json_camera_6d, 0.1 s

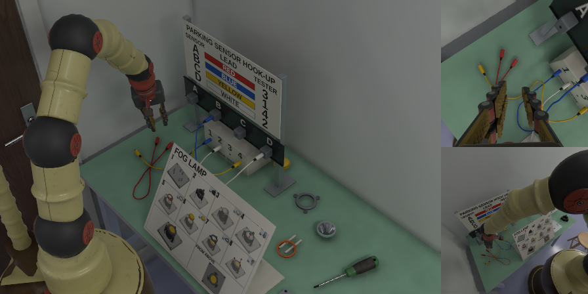R -198 -81 1983, 12 51 85, 98 -21 -1, 26. Camera 1496, -4 -72 -69
{"arm": {"position": [-0.198, -0.081, 1.983], "rotation": [-0.167, -0.833, 0.527, 0.979, -0.206, -0.014], "gripper": 0.026}}

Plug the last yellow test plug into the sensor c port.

{"arm": {"position": [-0.245, -0.069, 2.023], "rotation": [-0.383, -0.750, 0.539, 0.921, -0.352, 0.166], "gripper": 0.026}}
